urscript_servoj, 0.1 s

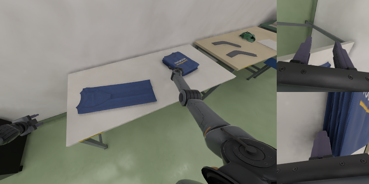R joints 48 33 25 23 23 -35 98, 552 -827 824, 25 -66 -71, 25 -66 70, 0. L joints 65 33 -51 43 -46 -20 -26, 790 367 911, 65 -10 -75, 74 -12 66, 51. Torso joints 397. Base. Head -37 54. Camera 218 -44 1520, 46 -35 -81, -61 -80 0
servoj([0.8328, 0.5794, 0.4431, 0.3932, 0.4043, -0.6127, 1.7065]) # right
rq_move(255) # right
servoj([1.1316, 0.5684, -0.8873, 0.7483, -0.8058, -0.3525, -0.4612]) # left
rq_move(118) # left
set_torso([0.397])
set_base([0.000, 0.000, 0.0000])
set_head([-0.6505, 0.9491])

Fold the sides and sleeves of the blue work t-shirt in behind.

servoj([0.8648, 0.5981, 0.4225, 0.3353, 0.3901, -0.5887, 1.7235]) # right
servoj([1.1320, 0.5670, -0.8875, 0.7469, -0.8052, -0.3525, -0.4614]) # left
set_base([0.000, 0.000, -0.0002])
set_head([-0.6490, 0.9491])
